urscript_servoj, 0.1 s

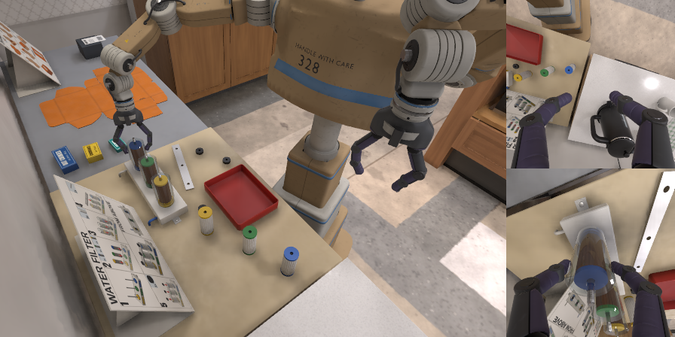R joints 81 61 -110 62 -51 20 -45, 414 -518 123, 17 20 -97, -77 63 0, 52, tips 0 -35 146, 0 34 146. L joints 138 19 -120 86 -84 45 56, 405 237 463, 0 0 -100, -1 100 0, 54, tips 0 35 146, 0 -35 147. Torso joints 631. Base. Camera 871 255 888, -58 -37 -72, -56 82 4
servoj([1.4051, 1.0720, -1.9217, 1.0784, -0.8951, 0.3455, -0.7795]) # right
rq_move(149) # right
set_thumb([0.000, -0.035, 0.146]) # right
set_index([0.000, 0.034, 0.146]) # right
servoj([2.4078, 0.3398, -2.1022, 1.4945, -1.4681, 0.7826, 0.9843]) # left
rq_move(147) # left
set_thumb([0.000, 0.035, 0.146]) # left
set_index([0.000, -0.035, 0.147]) # left
set_torso([0.631])
set_base([0.000, 0.000, 0.0000])

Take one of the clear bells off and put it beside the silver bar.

servoj([1.4165, 1.0804, -1.9198, 1.0932, -0.9067, 0.3385, -0.7775]) # right
rq_move(179) # right
set_thumb([0.000, -0.012, 0.140]) # right
set_index([0.000, 0.002, 0.136]) # right
rq_move(146) # left
set_base([0.000, 0.000, -0.0001])
